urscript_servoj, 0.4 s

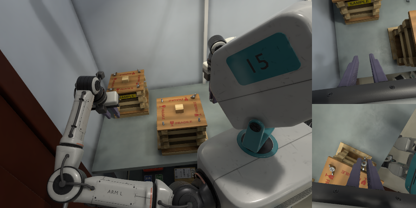R joints 127 28 -97 96 -57 97 -19, 403 -99 251, 0 -1 -100, -100 5 0, 16. L joints 127 63 -100 92 104 -90 10, 518 347 270, 36 -14 -92, -35 -94 0, 31. Torso joints 272. Base. Camera -154 321 846, 73 -19 -66, -37 -92 -14
servoj([2.2151, 0.4815, -1.7014, 1.6808, -0.9888, 1.6889, -0.3291]) # right
rq_move(224) # right
servoj([2.2122, 1.0973, -1.7426, 1.6016, 1.8152, -1.5690, 0.1753]) # left
rq_move(193) # left
set_torso([0.272])
set_base([0.000, 0.000, 0.0000])

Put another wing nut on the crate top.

servoj([2.2095, 0.3270, -1.5964, 1.5950, -0.9540, 1.7330, -0.5052]) # right
rq_move(255) # right
set_base([0.000, 0.000, 0.0003])
